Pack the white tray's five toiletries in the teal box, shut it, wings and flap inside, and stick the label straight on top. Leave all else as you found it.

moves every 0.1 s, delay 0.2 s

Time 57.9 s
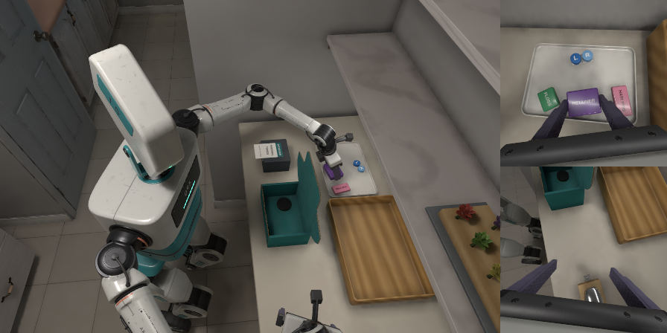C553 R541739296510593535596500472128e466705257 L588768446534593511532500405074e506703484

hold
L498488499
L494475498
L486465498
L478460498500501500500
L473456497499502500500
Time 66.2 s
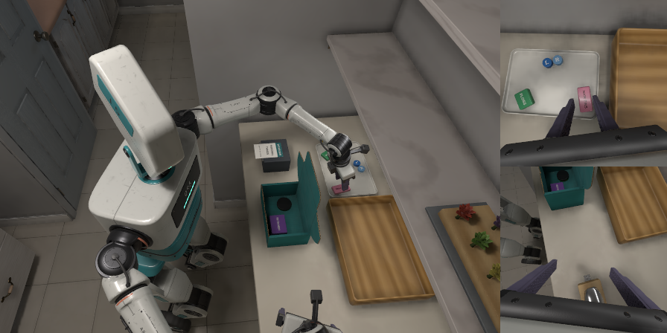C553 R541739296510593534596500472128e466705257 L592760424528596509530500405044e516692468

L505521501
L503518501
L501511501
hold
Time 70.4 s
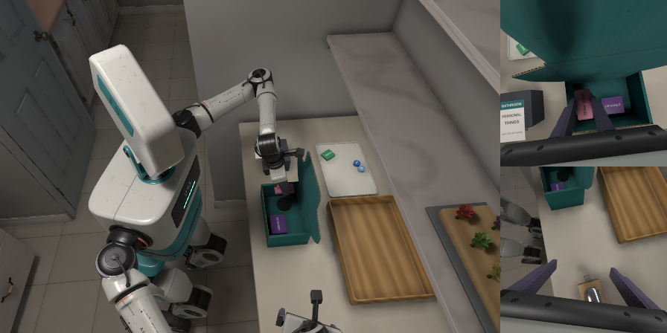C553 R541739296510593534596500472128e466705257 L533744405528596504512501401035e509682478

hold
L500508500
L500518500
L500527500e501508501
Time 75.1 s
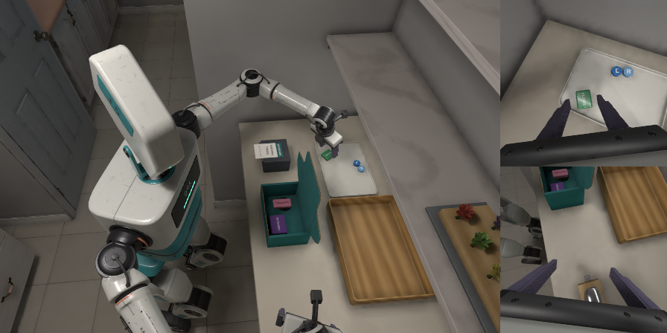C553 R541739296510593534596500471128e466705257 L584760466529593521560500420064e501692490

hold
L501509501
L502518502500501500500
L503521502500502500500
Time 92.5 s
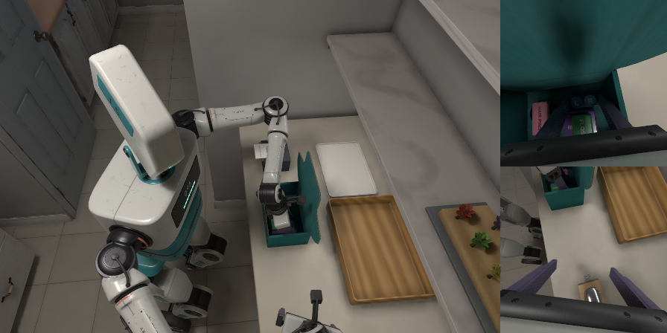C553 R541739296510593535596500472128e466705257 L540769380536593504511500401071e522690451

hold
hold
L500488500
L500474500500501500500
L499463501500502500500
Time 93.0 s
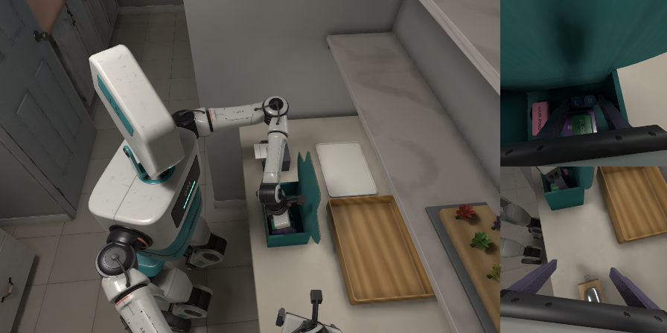C553 R541739296510593535596500472128e466705257 L540769380536593504511500401069e522690451

L497458502500504500500
L494460503500509500500e494479514
L490465503500514501500e492480517
L490472503500513501500
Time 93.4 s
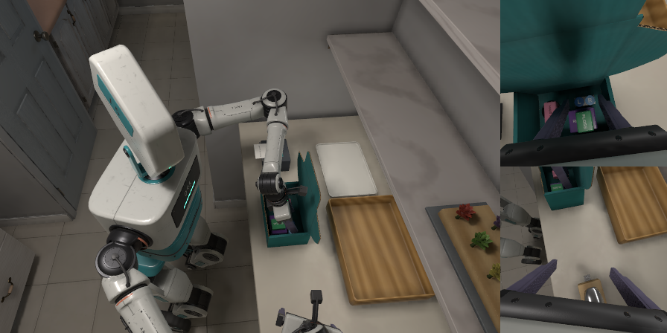C553 R541739296510593535596500472128e466705257 L539754380536593502507500400069e520683453

L492479501500509500500
L495488500501504500500
L499496500501501500500
hold
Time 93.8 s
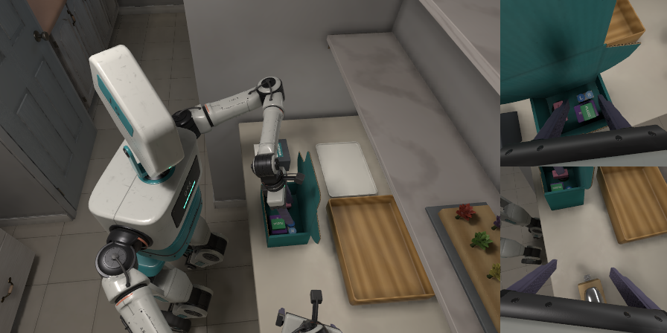C553 R541739296510593535596500472128e466705257 L535741381536593495489499401069e517676459

hold
B499500501
B493500510
B483500527
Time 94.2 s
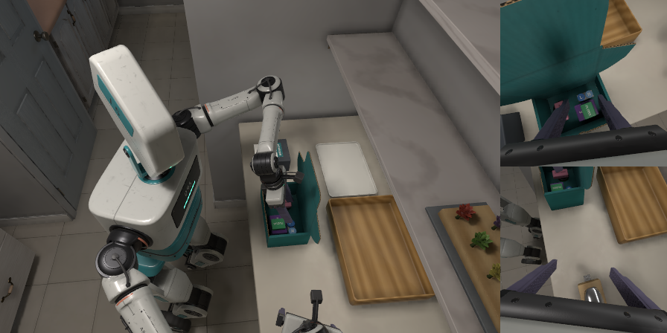C553 R541739296510593535596500472128e466705257 L535740381536593496488500401069e517675459

R499499502 L498500502 B472499544
B464498555
R500499501 L499499501 B462498559
B465498554
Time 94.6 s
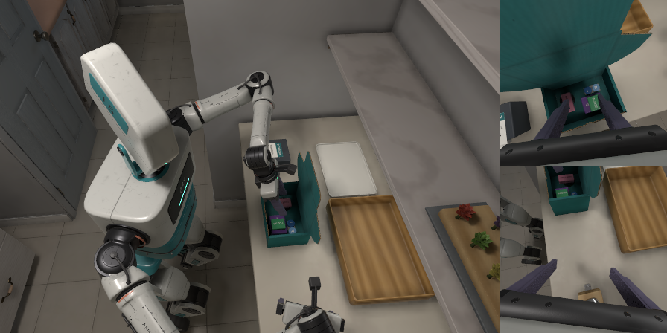C553 R541739306507593535598500479128e469705262 L528740391536593499496500400069e504675468

B473499543
B484499526
R501501498
L502501498
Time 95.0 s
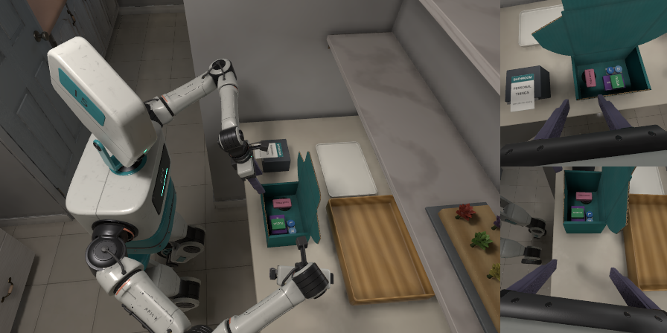C553 R535739330502593536600500495128e472705274 L509740411536593504512500401069e473675483

R500501499
R499500500
hold
hold
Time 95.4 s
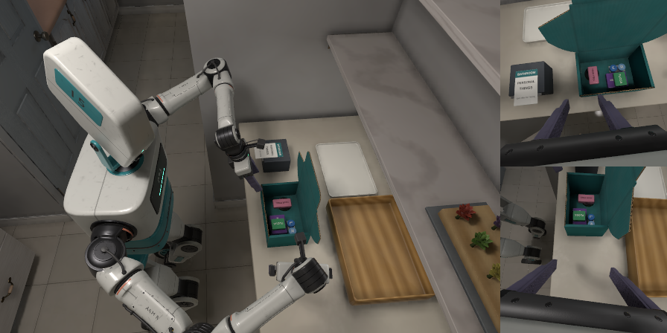C553 R535739331501593536600500497128e473705275 L508740412536593505514500401069e471675483

R506493505502499500460 L505492498501504499460
R513484510504498500460 L511482495503508498460
R520476516507497499460 L517472493505512498460
R524471520510496499460 L521466491505515497460
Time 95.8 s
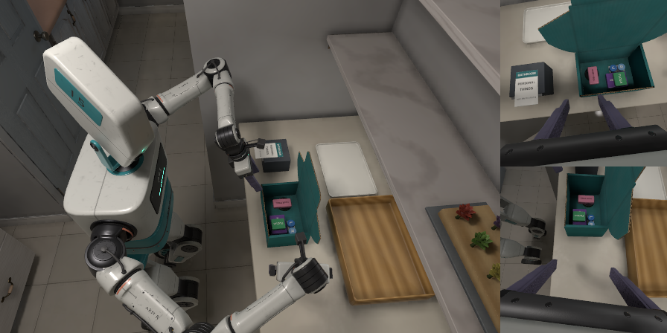C553 R536738332501593537600500497128e473704276 L509738412536593505511501401069e471675483

R525468524512495500460 L523464491506516496467
R525469529513495500460 L524463491506516496500
R522475534513496500460 L525464491506516497500
R518483536513496500476 L525466491506517497500
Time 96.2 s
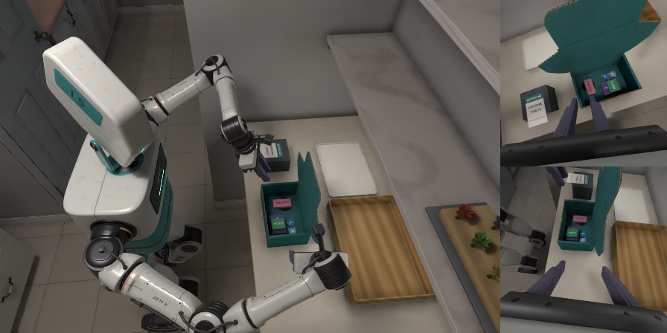C553 R546726340498586550600500504080e481698287 L517724409541591504490509401029e471669478

R512493530510497500500 L525468491507517496500
R507499522505499500500 L524470492507516496500
R503501511502500499500 L524472491506516497500
L524475492506517497500
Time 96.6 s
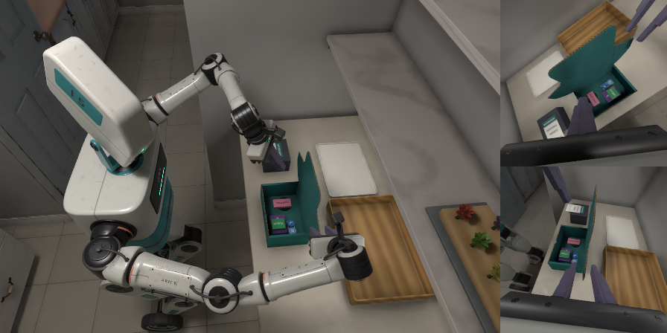C553 R553718354493576564599501510035e487690303 L527711405545589502469518407000e472664472

L524479492507517496500
L523481492507517496500
L522484492506517497500
L521488493506516497500
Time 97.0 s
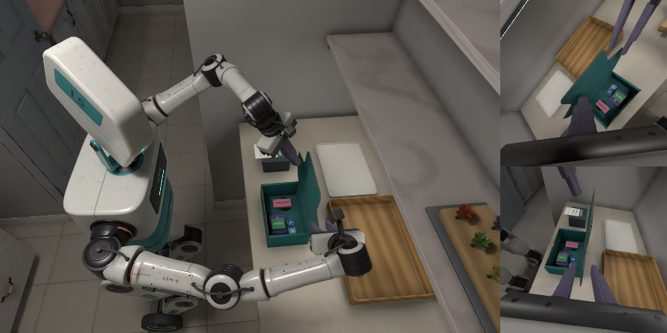C553 R554718358493574566599500510035e487691304 L539698401549587499445530422000e473661466

L520492493506516496500
L519494492507517496500
L518496492507517497500
L517498492506516497500
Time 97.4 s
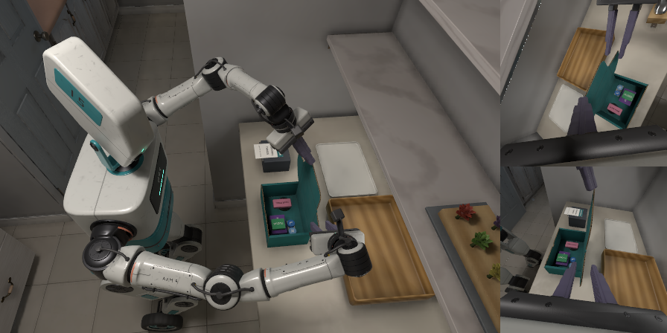C553 R554718358493574566599500510035e487691304 L548692398552585494429539442000e474660461

L516501493506516496500
L514502493506515496500
L511502494504512497500
L507501496503508498500
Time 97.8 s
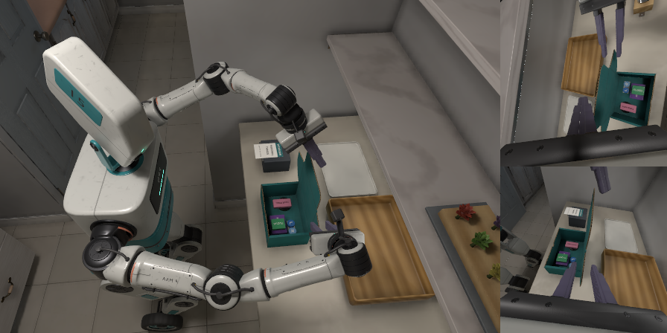C553 R554718358493575566599500510035e487691304 L555691395553584490420547463000e476661457

L504500498501504499500
hold
L500500500500500500500
hold
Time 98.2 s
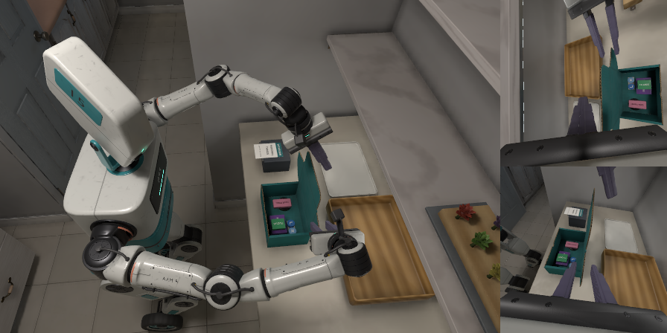C553 R554718358493575566599500510035e487691304 L560692393554583487417551479000e477663455

R500501501 L499501500
R500508507 L500505500
R499515514 L500509500
R499519517 L500512501
R498520518 L500512501
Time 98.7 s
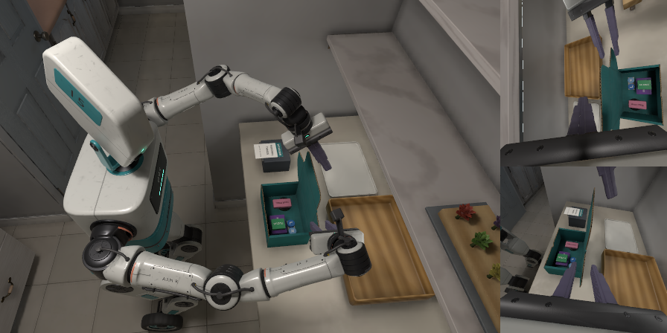C553 R554720359493575566599500510035e487692304 L560693393554583487417551480000e477663455

R498521518 L500512500
R499520518 L500512499
R499518517 L500512500
R499516514 L500510500
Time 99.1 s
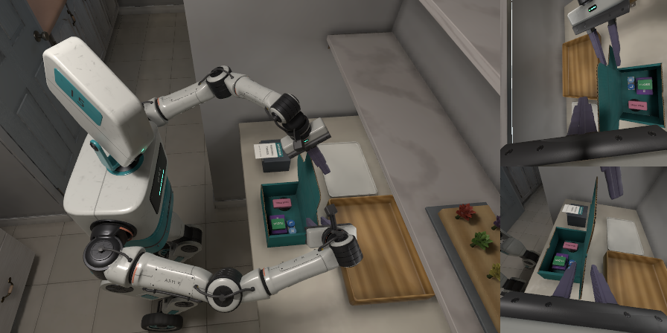C553 R553729367493575566599500510035e487699305 L560698393555583487417551479000e478665457

R499509507 L500505500
hold
R500500500
R500500500500500500466
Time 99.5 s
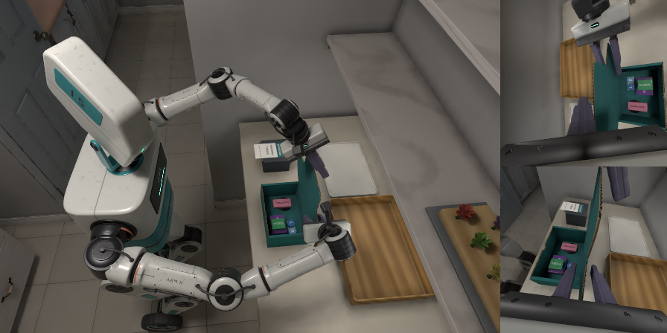C553 R552735373493575566599500510035e487703306 L560702393554583487417551479000e478667459

hold
R500500500
hold
hold
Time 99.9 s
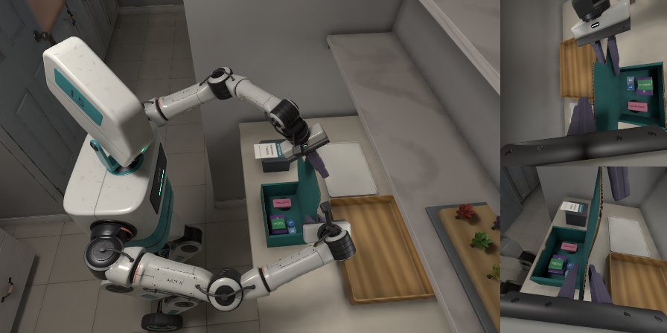C553 R552735373493575566599500510024e487703306 L560702393554583487417551479000e478667459

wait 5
R501500500
hold
hold
hold
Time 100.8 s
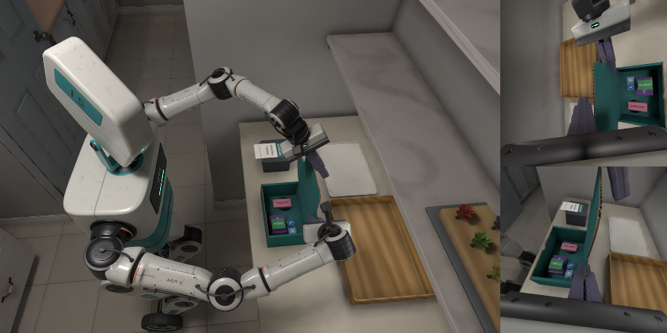C553 R552735373493575566599500511003e487703306 L560702393554583487417551479000e478667459

L490500500
L480500499
L474500498
L470503497e494494513
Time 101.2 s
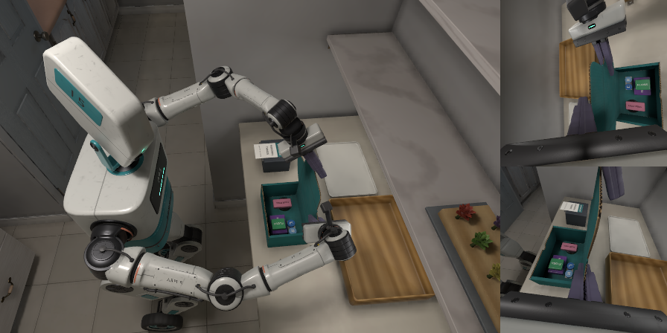C553 R552735373493575566599500511003e487703306 L557702393554583487417551479000e478667460

L469508496e494495513
L471513497
L475519498
L479526499
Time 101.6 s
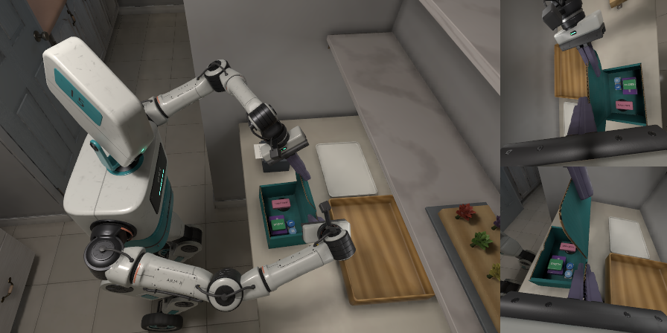C553 R552735373493575566599498512003e487703306 L544704391555582487417552479000e475665466

L486531500
L492533500
L498529501
L501523501
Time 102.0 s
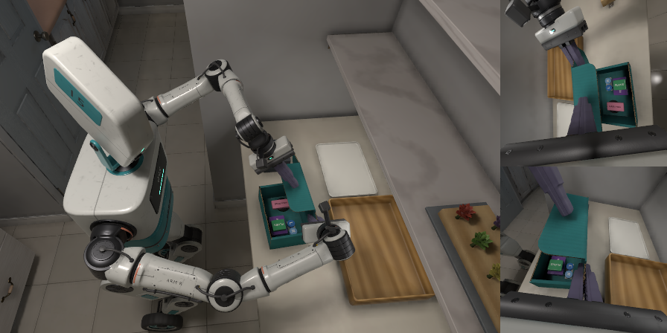C553 R552735373494574567599498512004e487704306 L537715391556582486418553479000e475668470

L502514500
L501507500
R501500500500501501500
hold
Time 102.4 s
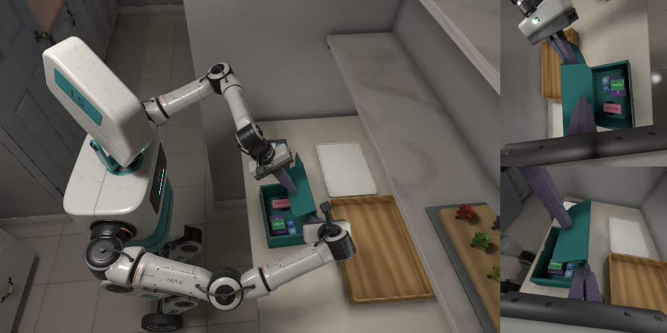C553 R552735373493575566599499511003e487703306 L537722391555582486417552479000e476672471

hold
L499491500
L499478500
L505468500
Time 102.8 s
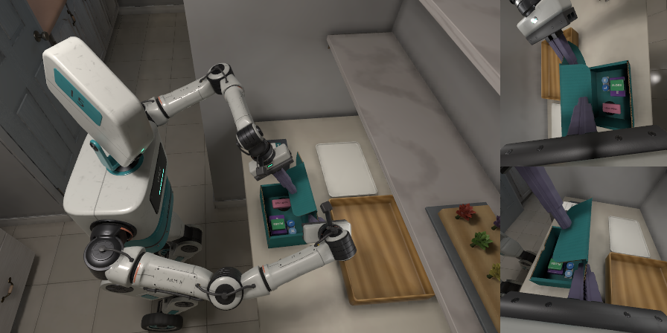C553 R552735373493575566599500511003e487703307 L537722391555583487417552479000e476672471

L512464501
L520466504500500501500
R500500500500500500517 L524472510500501502500
L520487526500502507500
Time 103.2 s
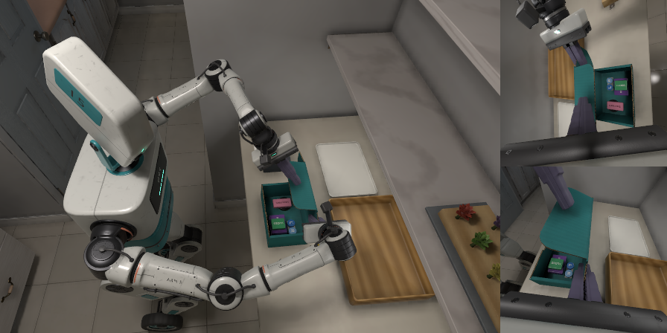C553 R552735373493575566599500510003e487703307 L539710391554583487417551479000e475667469

L514499541499503512500
L510507548498504514500
L508512549499504515534
L505517547499504516500
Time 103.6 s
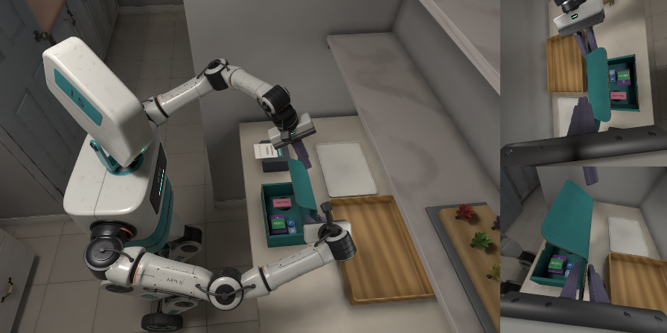C553 R552735373493575566599500510020e487703307 L548703405541590484410539482000e475667469

R500500499 L501523544499504517500
R500500496497500500500 L496530541500503516500
R500499491493500500500 L491534535500502515500
R501497488491500499500 L492535522500502511500
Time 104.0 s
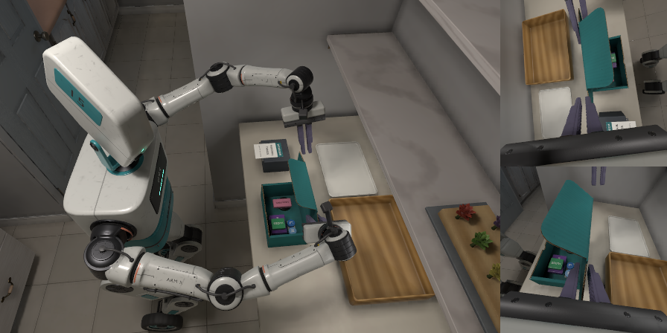C553 R552735372493575566599500510020e487703307 L549712425517596479402514487021e475672473

R501497487490500499500 L496533508501501506500
R501498486489500499500 L498528499
R501498486489500499500 L500522497
R501497486490500499500 L500512498
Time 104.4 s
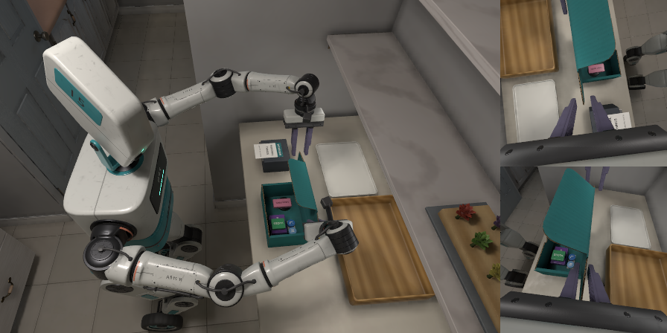C553 R553734368494582556599500510020e488698307 L546725433502598479401500490034e477679474

R501498485490500499500
R502497486489500499500 L500500500
R501497486489500500500
R501497486489500499500
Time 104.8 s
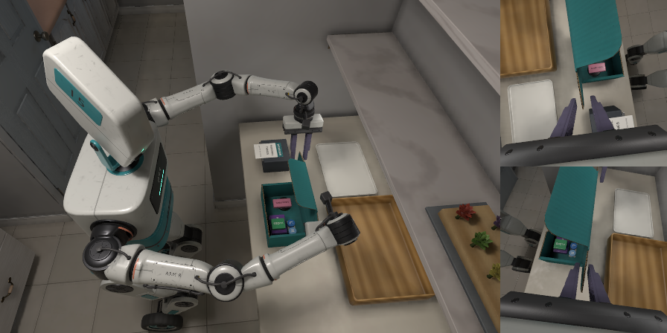C553 R554733361496590543599500510020e488693309 L546731432502598479401500490034e477682475

R501497486490500499500
R501497488491500499500
R501498490493500499500
R501499495496500500500
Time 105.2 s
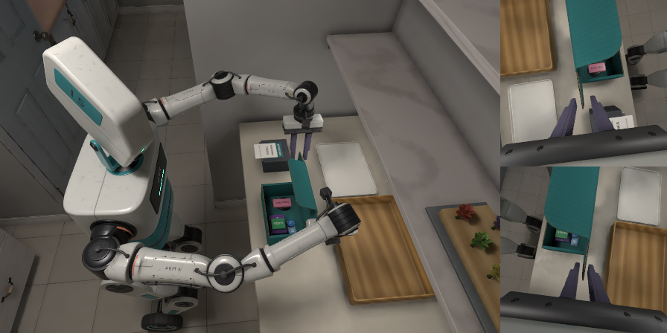C553 R554732355497596528599500510020e488688312 L546731432503598479401500490034e477682475

hold
R500500500
R500500499500500500480 L500500500500500500466
hold
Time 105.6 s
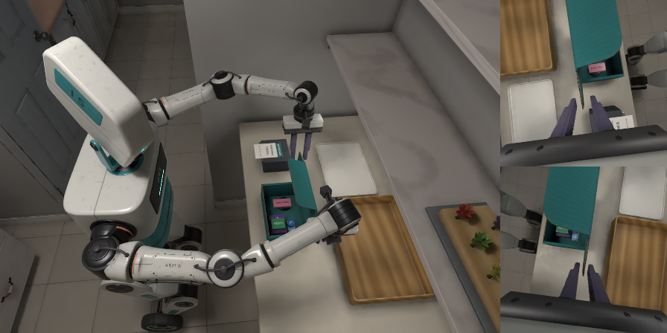C553 R555731353498598521599500510020e488686314 L546731432503598479401500490034e477682475

hold
hold
hold
hold
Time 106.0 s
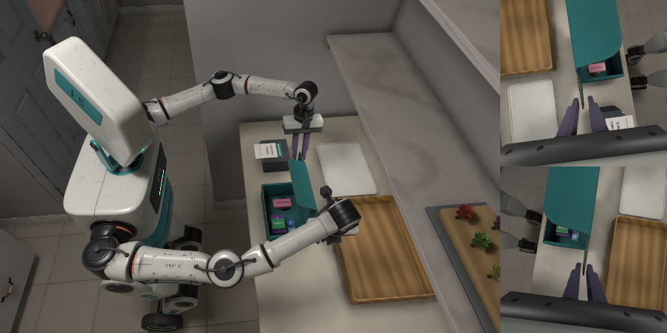C553 R555731352498598521599500510004e488686314 L546731432503598479401500490011e477682475

hold
hold
R497500500500504500500 L498500499500496500500
R495500500500509500500 L495500498500491500500
R493500501500513500500 L493500498500487500500
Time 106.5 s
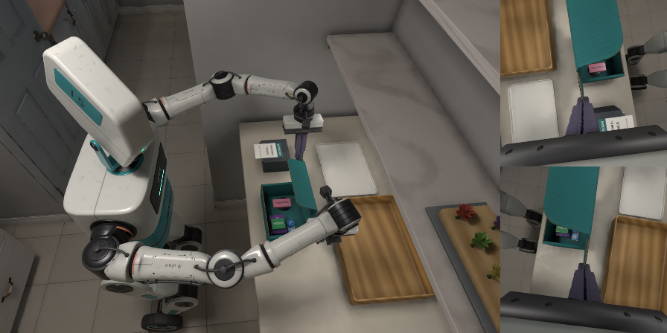C553 R555731353498598521599500510002e488687313 L546731432503598479401500489002e477682475

R491500502500516500500 L491500498500484500500
R489500502500518501500 L490500497500482501500
R489500503500518501500 L490500496500481501500e493494510
R490500503500518501500 L491500495500482501500e494494508
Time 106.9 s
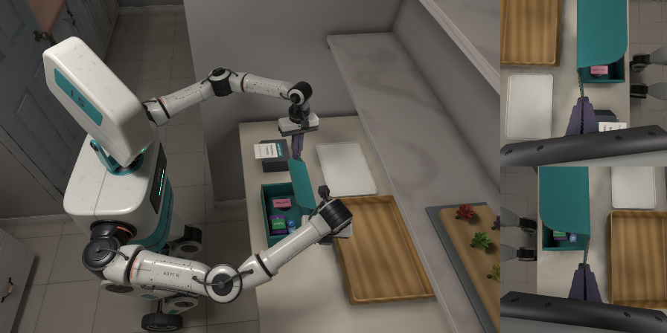C553 R552731352503598521600499491002e487690305 L543731432507598480404501471002e474682480

R490500504500519501500 L491500494500482501500
R491500505500519500500e499508493 L492500494500481500500
R491500505500518500500 L492500493500481500500
R491500506500518501500 L492500493500482501500
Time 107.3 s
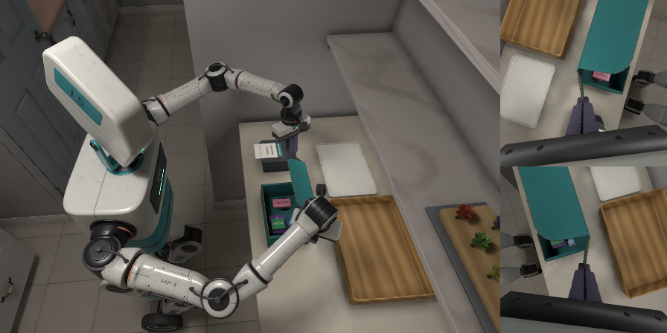C553 R547731353508598520593500463002e486693299 L539731430512598483417500445002e471680484

R492500507500518501500 L493500492500482501500
R492500507500518501500 L494500492500482500500
R492500508500518501500 L494500491500482500500
R493500508500518500500 L495500491500482500500
